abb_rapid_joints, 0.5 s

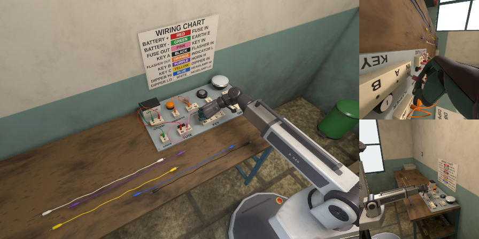R joints -9 93 109 53 -72 -135, 696 255 64, 65 35 -68, -50 87 -2, 0, tips 18 37 104, 19 57 104, 7 32 70, -8 29 64, -17 31 56. Torso joints 479. Base. Camera 93 609 841, 61 -23 -76, -39 -92 -3
MoveAbsJ [-9.0,93.3,109.2,53.1,-72.1,-135.3], vmax, fine, tool0;
g_MoveTo 0.0;
Set_thumb [18.0,37.3,103.9];
Set_index [19.0,57.3,103.8];
Set_middle [6.8,32.2,70.2];
Set_ring [-7.7,28.9,63.8];
Set_little [-17.0,30.6,56.2];
Set_torso [479.1];
Set_base [0.0,0.0,0.0];

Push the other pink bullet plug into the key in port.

MoveAbsJ [-8.3,92.6,104.8,56.1,-71.6,-136.8], vmax, fine, tool0;
Set_thumb [19.1,43.0,100.7];
Set_index [20.0,51.3,99.8];
Set_middle [6.8,32.2,70.5];
Set_ring [-7.9,29.2,62.6];
Set_little [-16.6,30.6,56.8];
Set_base [0.0,0.2,0.0];
